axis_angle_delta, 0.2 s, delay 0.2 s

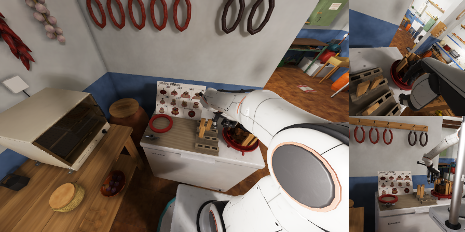R 538 -16 1064, 0 -2 -100, 50 -87 2, 39, tips 21 36 176, 33 96 178, 9 97 178, -14 57 94, -30 56 84. Base. Head 12 46. Camera 20 173 1636, 68 14 -72, 20 -98 0

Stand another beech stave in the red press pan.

position: 0.5 5.1 -0.4; rotation: 0.02 -0.01 1.00 32.2; gripper: 3.8; thumb: 0.0 0.0 0.0; middle: 0.0 0.0 0.0; ring: 0.0 0.0 0.0; little: 0.0 0.0 0.0
head: -0.1 0.0
